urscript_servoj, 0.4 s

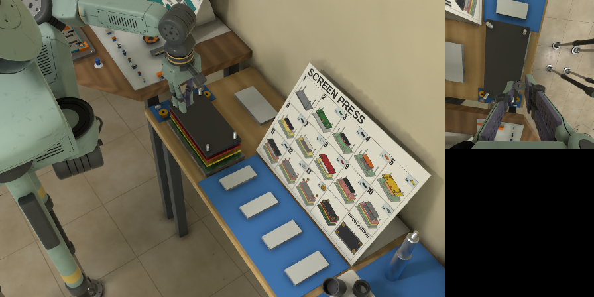R joints -83 113 64 129 57 94 27, 538 55 176, 0 1 -100, -99 -17 0, 20. Torso joints 529. Camera 154 -799 1099, 32 55 -77, 86 -51 -1
servoj([-1.4483, 1.9688, 1.1165, 2.2545, 0.9874, 1.6474, 0.4778])
rq_move(214)
set_torso([0.529])

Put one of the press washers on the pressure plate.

servoj([-1.1510, 1.9308, 1.1316, 2.2620, 1.0181, 1.6536, 0.1826])
rq_move(223)
